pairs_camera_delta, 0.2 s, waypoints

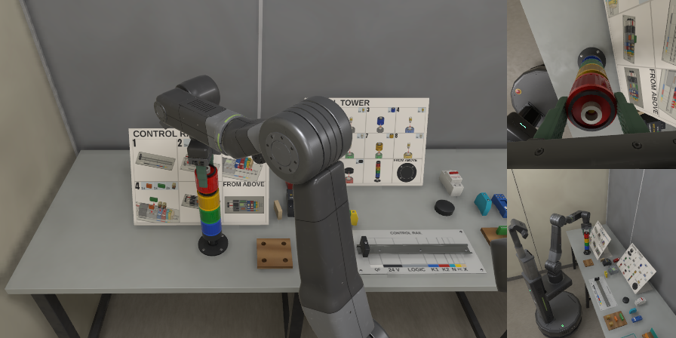R -119 13 987, 0 77 64, 15 -63 76, 56. Base. Camera 918, 0 -77 -64

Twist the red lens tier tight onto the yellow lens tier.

position x=+0 y=+5 z=+5 grip=-6
